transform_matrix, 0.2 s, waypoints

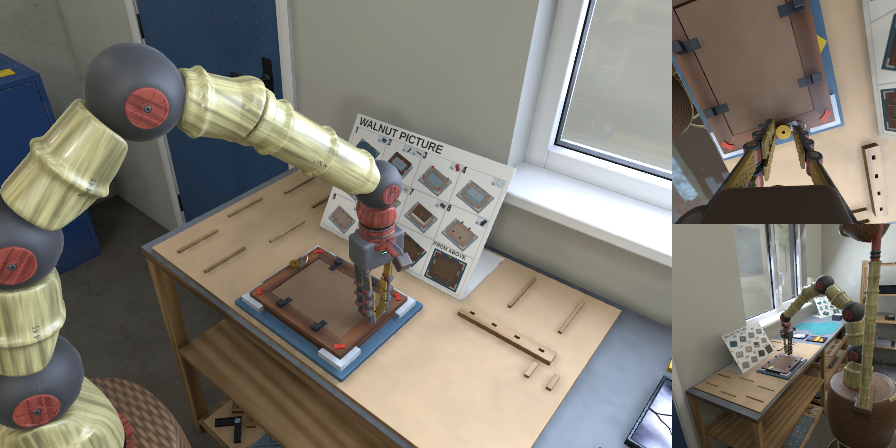R 575 -180 858, 1 -1 -100, 96 -29 1, 29. Camera -37 -628 1597, 61 54 -58, 66 -75 -2
matrix: 0.287 0.958 0.006 0.575 0.958 -0.287 -0.013 -0.180 -0.011 0.010 -1.000 0.858; gripper: 0.029

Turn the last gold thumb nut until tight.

matrix: -0.170 0.985 0.002 0.575 0.985 0.170 -0.008 -0.180 -0.008 0.001 -1.000 0.858
